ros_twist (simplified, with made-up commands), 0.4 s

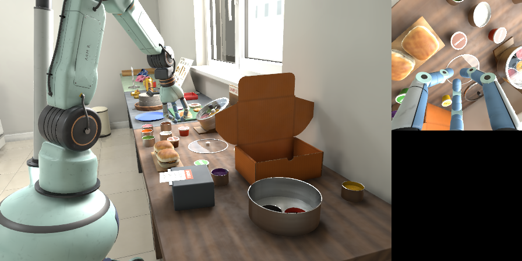R 376 192 138, 27 13 -95, 95 15 29, 15, tips 0 -16 146, 13 8 146, -13 8 146. Base. Camera -127 -826 444, 47 83 -30, 86 -51 -5

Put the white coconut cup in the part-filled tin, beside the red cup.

twist: {linear: {x: 0.060, y: 0.227, z: -0.003}, angular: {x: 0.26, y: 0.43, z: 0.05}}
gripper: {position: 0.015}
thumb: {thumb_x: 0.000, thumb_y: 0.000, thumb_z: 0.000}
index: {index_x: 0.002, index_y: -0.001, index_z: 0.000}
middle: {middle_x: 0.000, middle_y: 0.000, middle_z: 0.000}
cmd_vel: {linear: {x: 0.000, y: 0.000}, angular: {z: 0.000}}
